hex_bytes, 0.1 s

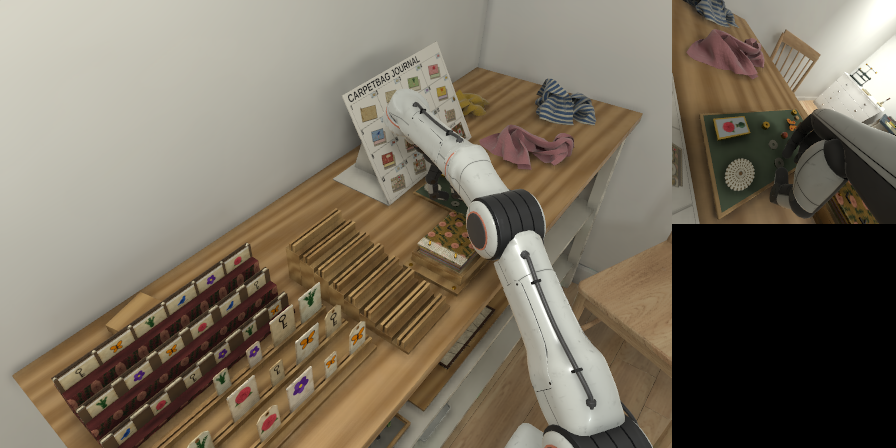R 270 813 1036, 0 100 -1, 100 0 -7, 8, tips 24 45 155, 25 88 157, 9 62 106, -14 57 94, -30 56 85. Base. Camera 1634, -2 65 76, 100 3 0

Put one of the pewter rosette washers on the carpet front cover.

7FC810827800800800F11800800800800800800800800800800800800800800800800800800
